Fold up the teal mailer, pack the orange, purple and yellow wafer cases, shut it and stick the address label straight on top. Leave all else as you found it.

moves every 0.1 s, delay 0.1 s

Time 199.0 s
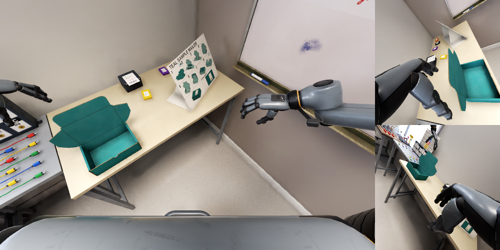C555 R564615338475597508409474533052t517513624i527580625m506581625r484581621e624530258 L370590328500600500457500410096t516513622i529394624m506393624r482393621e374565223 E500555

B500500438
R499499500 B500500445
L499500499 B500500455
B500500464
R499500500 B500500473
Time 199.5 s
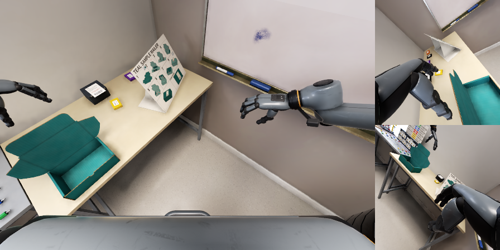C555 R564615338475597508409474533052t517513624i527580625m506581625r484581621e623530259 L370590328500600500457500410096t516513622i529394624m506393624r482393621e374565223 E500555

L499500499 B500500482
R498500501 L498500498
hold
hold
hold
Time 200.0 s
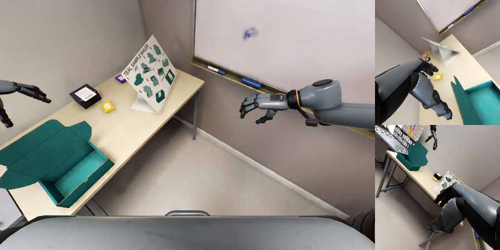C555 R564615339475597508409474533052t517513624i527580625m506581625r484581621e623530259 L370590328500600500457500410096t516513622i529394624m506393624r482393621e375565223 E500555

hold
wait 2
E501499
E513497
E540492
E574485
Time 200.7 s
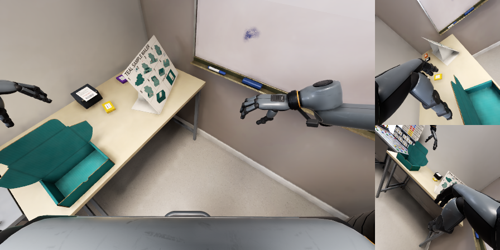C555 R567615337476597509410474536052t517513624i527580625m506581625r484581621e624531256 L372590331500600500455500411096t516513622i529394624m506393624r482393621e374565226 E502555

E605479
E625475
E630474
E619476
E593481
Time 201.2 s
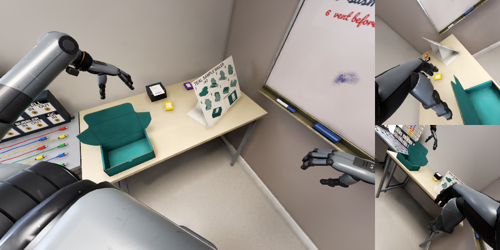C549 R610617289483597520440474575052t517513624i527580625m506581625r484581621e620533190 L438592380500600500417500445096t516513622i529394624m506393624r482393621e388567287 E531549

E557489
hold
hold
hold
hold
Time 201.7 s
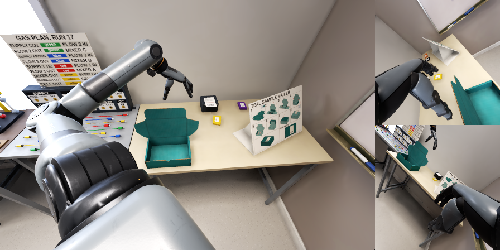C545 R624618250491597524467474591052t517513624i527580625m506581625r484581621e601534152 L490594391500600500403500475096t516513622i529394624m506393624r482393621e413569320 E550545

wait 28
R500501501
R500504504500500499500
R499507507500499498500
R499510510501499497500
R498513513501500497500e506510505
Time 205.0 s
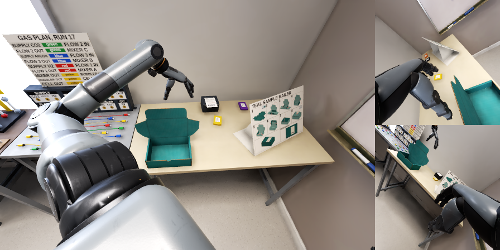C545 R624621252493597525466474590052t517513624i527580625m506581625r484581621e603535155 L491594391500600500403500475096t516513622i529394624m506393624r482393621e413569320 E550545

R497516515501499496500e508514508
R496519517501499495500e509514511
R493520521502500495500e509517511
R490523523503500496500e508523509
R489525525503501496500e508528511
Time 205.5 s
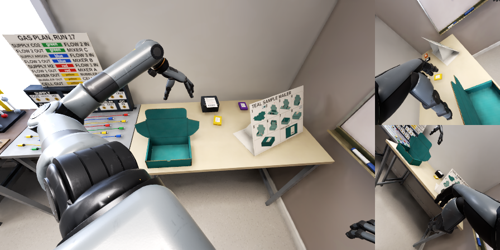C545 R621631261499596527463475590052t517513624i527580625m506581625r484581621e607542159 L491594391500600500403500475096t516513622i529394624m506393624r482393621e413569320 E550545

R487527526503502496500e507531511
R486527526504503496500e503534508
R484528525504504497500
R484527523504506497500
R484528520503508498500
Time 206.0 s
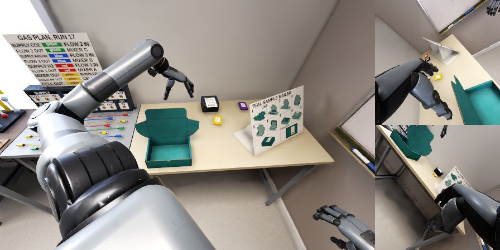C545 R614645276506594532466471590052t517512624i527580625m506581625r484581621e610559165 L491594391500600500403500475096t516513622i529394624m506393624r482393621e413569320 E550545

R486528517503510499500
R488528512502513500500
R492528505500515501500e474550492
R496529497497516502500e469548490
R498532488495517503500e463546488
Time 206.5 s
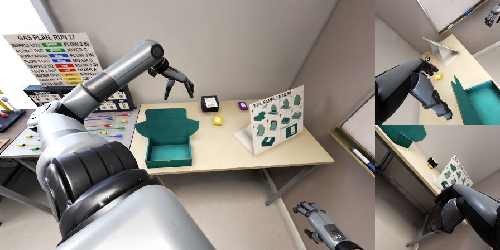C545 R608662282513594531490470595052t517512624i527580625m506581625r484581621e598589163 L491594391500600500403500475096t516513622i529394624m506393624r482393621e413569320 E550545

R499535479493519504500e458543486
R501536470491520505500e454538485
R501539460489520506500e450533484
R499540451488519508500e448527484
R495541444487519510500e447522484
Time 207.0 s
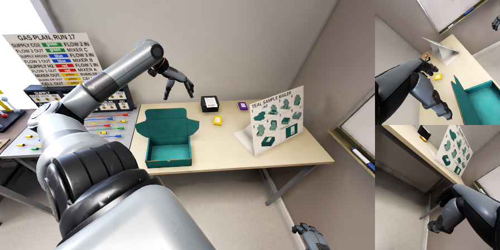C545 R608681266510599512524486596052t517512624i527580625m506581625r484581621e580606156 L491594391500600500403500475096t516513622i529394624m506393624r482393621e413569320 E550545

R490541438486519512500e447517486
R484539435485518514500e448512488
R477536433486518515500e451507489
R472532434488517516500e454503490
R469527439489516517500e457501492
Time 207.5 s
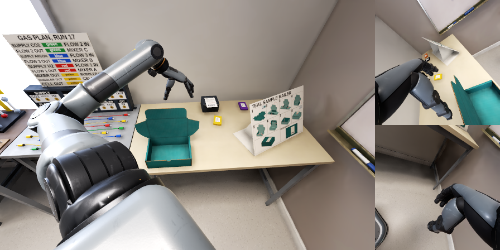C545 R597703227481597487556522580052t517512624i527580625m506581625r484581621e547613147 L491594391500600500403500475096t516513622i529394624m506393624r482393621e414569320 E550545

R467523445491515517500e462499495
R467518451492513515500e467497496
R469513458494511513500e472496496
R473509466495510511500e477496497
R479506475497508509500e483496499
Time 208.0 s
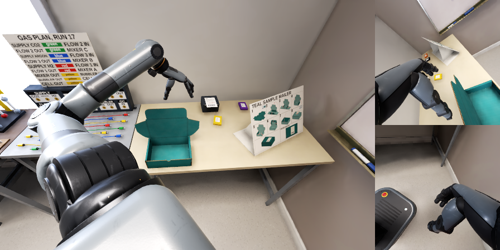C545 R581711204454587483563546562052t517512624i527580625m506581625r484581621e533612145 L491594391500600500403500475096t516513622i529394624m506393624r482393621e414569320 E550545

R485503483498505506500e489497500
R492502491498502503500e494499500
R497501497
hold
R501500500500500500500
hold
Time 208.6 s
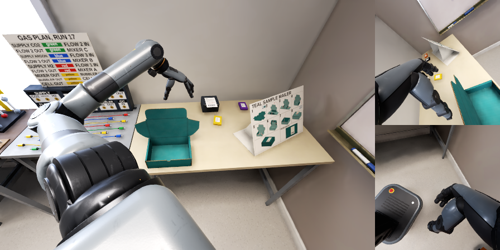C545 R575712197446583483563552557052t517512624i527580625m506581625r484581621e527611145 L491594391500600500403500475096t516513622i529394624m506393624r482393621e413569320 E550545

hold
hold
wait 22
B505500499
B513500497
B521500495
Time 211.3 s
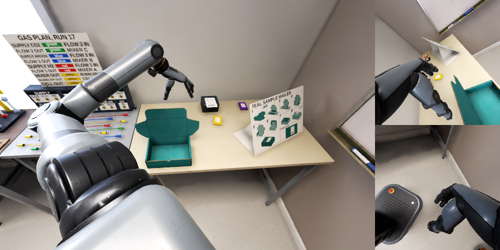C545 R575712198447583484563552557052t517512624i527580625m506581625r484581621e528611145 L491594391500600500403500475096t516513622i529394624m506393624r482393621e414569320 E550545

B529500493
B536500492
R501500501 B543500491
B549499490
B554499488
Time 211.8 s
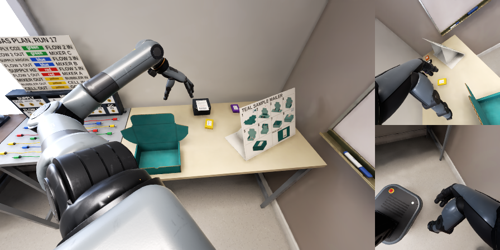C545 R575712198447583484563552557052t517512624i527580625m506581625r484581621e529611147 L491594391500600500403500475096t516513622i529394624m506393624r482393621e417569322 E550545

B559499488
B564499488
B567499487
B569499487
B571499486
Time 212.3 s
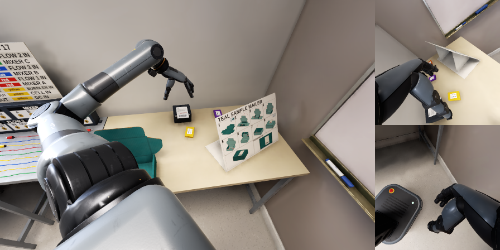C545 R575712197446583483563552557052t517512624i527580625m506581625r484581621e530611147 L491594391500600500403500475096t516513622i529394624m506393624r482393621e417569323 E550545

B571499486
B571499486
B570499486
B568499486
B564499487
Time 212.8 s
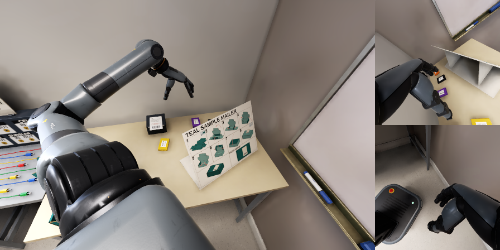C545 R575712197446583483563552557052t517512624i527580625m506581625r484581621e529611147 L491594391500600500403500475096t516513622i529394624m506393624r482393621e417569322 E550545

B560499488
B556499489
B551500491
B545500492
B538500492
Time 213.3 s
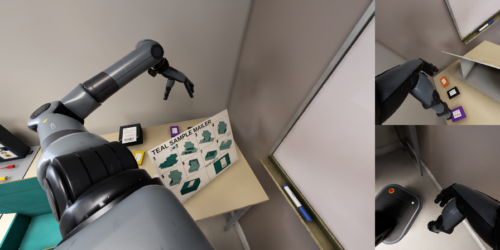C545 R575712197446583483563553557052t517512624i527580625m506581625r484581621e527611145 L491594391500600500403500475096t516513622i529394624m506393624r482393621e413569320 E550545

B531500492
B523500495
B515500497
B507500498
hold
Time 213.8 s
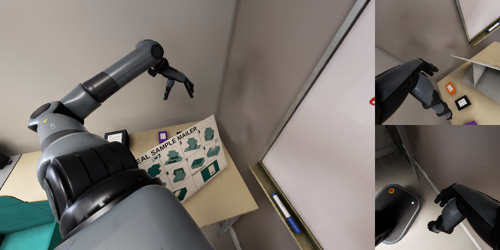C545 R575712197446583483563553557052t517512624i527580625m506581625r484581621e526611144 L490594391500600499403500475096t516513622i529394624m506393624r482393621e413569319 E550545

hold
hold
hold
hold
hold
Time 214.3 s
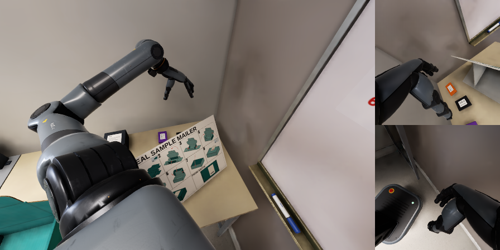C545 R575712197446583483563552557052t517512624i527580625m506581625r484581621e527611145 L491594391500600500403500475096t516513622i529394624m506393624r482393621e414569320 E550545

hold
hold
hold
hold
hold
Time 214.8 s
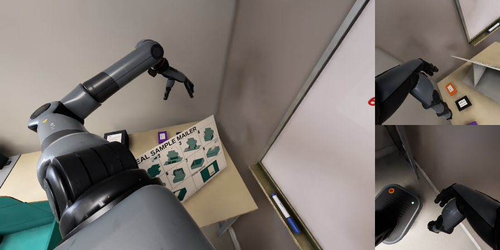C545 R575712197446583483563552557052t517512624i527580625m506581625r484581621e527611145 L491594391500600500403500475096t516513622i529394624m506393624r482393621e414569320 E550545

hold
hold
hold
hold
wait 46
L516511510500498500500
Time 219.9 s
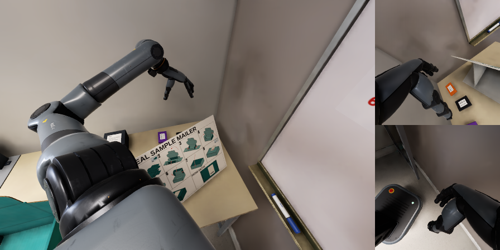C545 R575712197446583483563552557052t517512624i527580625m506581625r484581621e527611145 L491594391500600500403500475096t516513622i529394624m506393624r482393621e414569320 E550545

L532522520500497500500
L539527524500496500500
L539528525501496500500
L537529523501496500500
L534530521501496499500
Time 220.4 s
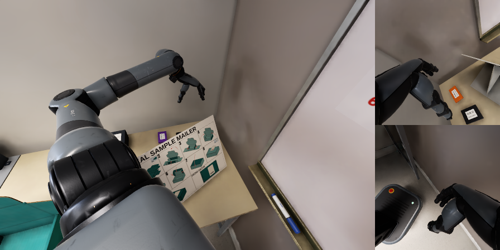C545 R575712197446583483563552557052t517512624i527580625m506581625r484581621e527611145 L509607403499600499405499468096t517513622i529394624m506393624r482393621e426565332 E550545

L529536517501497499500
L523543513501498500500
L515548508
L507551504501499499500
L502552500
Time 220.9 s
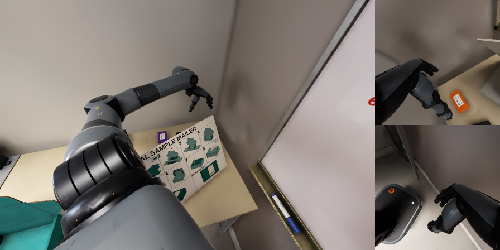C545 R575712197446583483563552557052t517512624i527580625m506581625r484581621e527611145 L519630410499600499406499465096t517513622i529394624m506393624r482393621e438577336 E550545

L500552499
L500551499
L501548499
L500530499
L500510500
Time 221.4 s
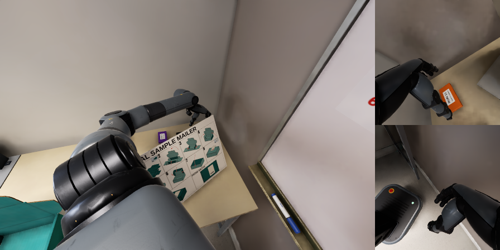C545 R575712197446583483563552557052t517512624i527580625m506581625r484581621e527611145 L519655409500600499407500464096t517513622i529394624m506393624r482393621e443588334 E550545

hold
L500499499
hold
L500500500
hold
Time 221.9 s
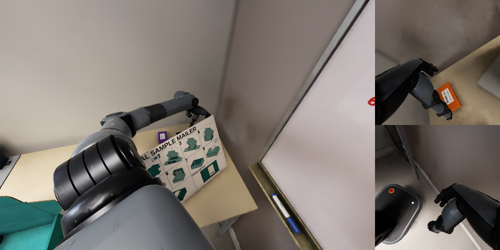C545 R575712197446583483563552557052t517512624i527580625m506581625r484581621e527611145 L519655410500600500407500464096t517513622i529394624m506393624r482393621e443588334 E550545

hold
hold
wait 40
L500503500
L498520499
L497536499
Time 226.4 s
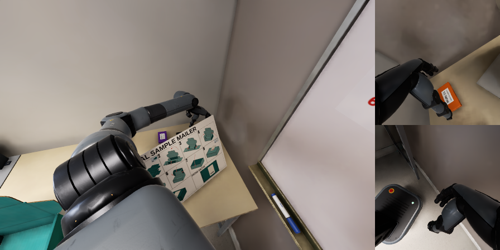C545 R575712197446583483563552557052t517512624i527580625m506581625r484581621e527611145 L519656410500600500407500464096t517513622i529394624m506393624r482393621e445589334 E550545

L498535499
L499524500501501500500
L499519500
L500516499
L500509499
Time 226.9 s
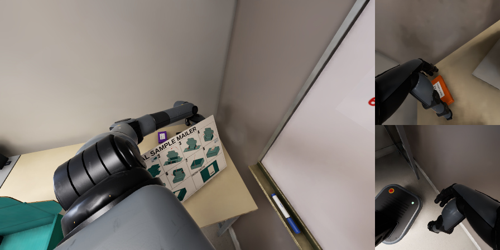C545 R575712197446583483563552557052t517512624i527580625m506581625r484581621e527611145 L518672409500600500406500465096t517513622i529394624m506393624r482393621e450595332 E550545

L500503500
hold
hold
hold
hold
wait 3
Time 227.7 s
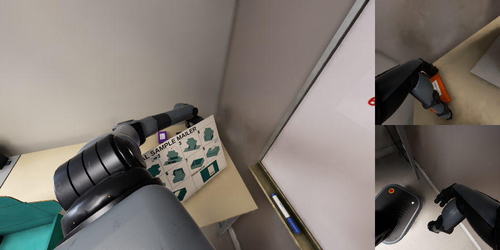C545 R575712197446583483563552557052t517512624i527580625m506581625r484581621e527611145 L518673409500600500406500465096t517513622i529394624m506393624r482393621e451595332 E550545

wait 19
L500501500
hold
L500501500
L500501500t500489502i500504501m500505500r500505500
Lt500484502i499510501m500510500r501510500
Lt500483501i499511501m500512500r501512500
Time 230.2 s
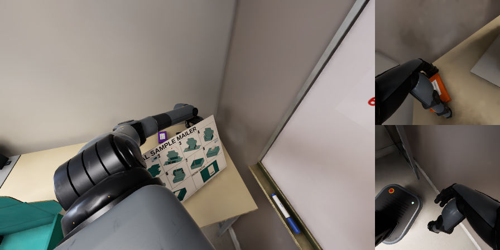C545 R575712197446583483563552557052t517512624i527580625m506581625r484581621e527611145 L518674410500600500406500465089t517504624i529399625m506398624r482398621e451595332 E550545

Lt500489500i499512500m500512500r501511500
Lt500499500i500501500m500503500r501506500
L500501500t500493501i500503501m500500501r500501500
Lt500485501i500506501m500501500r500501500
L500502500t501479501i499509502m500503501
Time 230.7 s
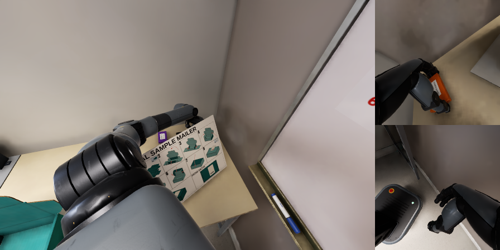C545 R575712197446583483563552557052t517512624i527580625m506581625r484581621e527611145 L518674410500600501406500465082t517501623i528403625m506403625r483405621e451595332 E550545

L500502500m500504500
Li499510501m500505500
Lr500503501
hold
hold
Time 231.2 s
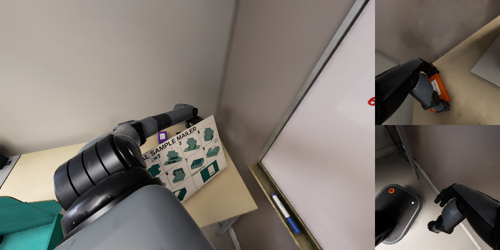C545 R575712197446583483563552557052t517512624i527580625m506581625r484581621e527611145 L518674410500600501406501465080t517500624i528403625m506403624r483404621e451596332 E550545

L500484500
L500467500499499500500
L499456499
L497455497
L494451496t500482500r500502500
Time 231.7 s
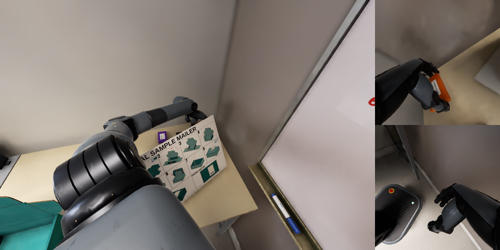C545 R575712197446583483563552557052t517512624i527580625m506581625r484581621e527611145 L518657409500600500407500464080t517500624i528403624m506403624r483404621e443589333 E550545

L492447494
L491446493
L491446493
L490446492
L488447489e479468497
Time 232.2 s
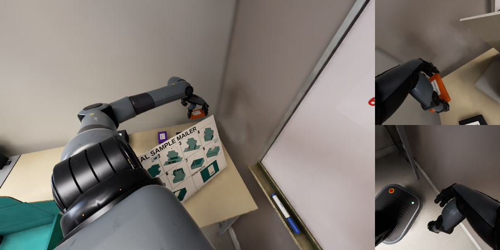C545 R575712197446583483563552557052t517512624i527580625m506581625r484581621e527611145 L514631405500600501407500464080t516500623i528403624m506403624r483403621e432578332 E550545

L483450483499502500500e476469492
L478455477499504500500e474477485
L472465470499506500500e472492477
L468472465499507500500t502482501e472502472
L465477462499508500500
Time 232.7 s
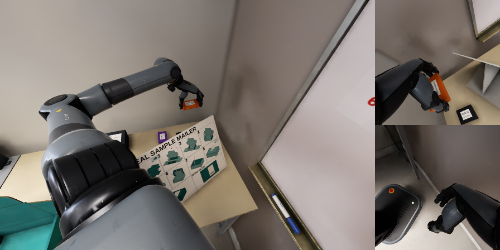C545 R575712197446583483563552557052t517512624i527580625m506581625r484581621e527611145 L501607391501600501404501472080t516500623i528403624m506403624r483403621e415567322 E550545

L465479461499509501500
L465481461499509501500
L465481461499508500500
L465481461499508500500
L467482464499508501500
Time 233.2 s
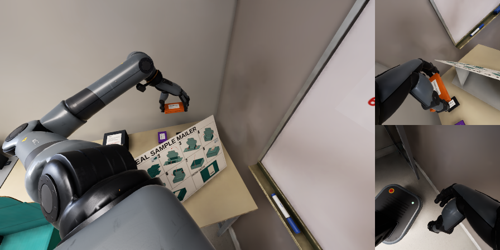C545 R575712197446583483563552557052t517512624i527580625m506581625r484581621e527611145 L482596369501600501401501487080t516500624i528403624m506403624r483403621e404575303 E550545

L479489477e493503482
L493497492498502500500e497498494
hold
hold
hold
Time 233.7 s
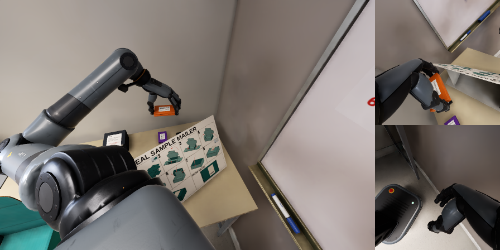C545 R575713197446583483563552557052t517512624i527580625m506581625r484581621e527611145 L477594363500600500400500492080t516500624i528403624m506403624r483403621e402576298 E550545

hold
L499499499
L499499499
hold
hold
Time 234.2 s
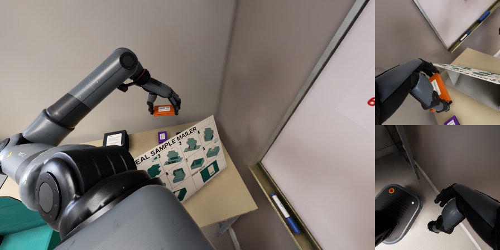C545 R575713197446583483563552557052t517512624i527580625m506581625r484581621e527611145 L477594363500600500400500492080t516500624i528403624m506403624r483403621e402576298 E550545

hold
B496500501
B489500502
B481500504
B473500506
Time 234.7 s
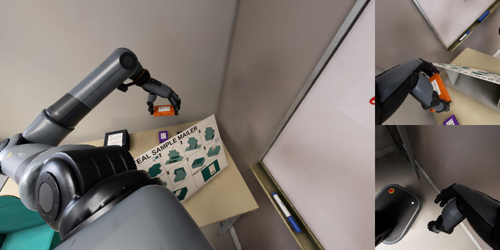C545 R574713197446583483563553557052t517512624i527580625m506581625r484581621e526611144 L477594363500600499400500492080t516500624i528403624m506403624r483403621e401576297 E550545

B466500508
B459500509
B453499510
L499499499 B447499511
B442499511
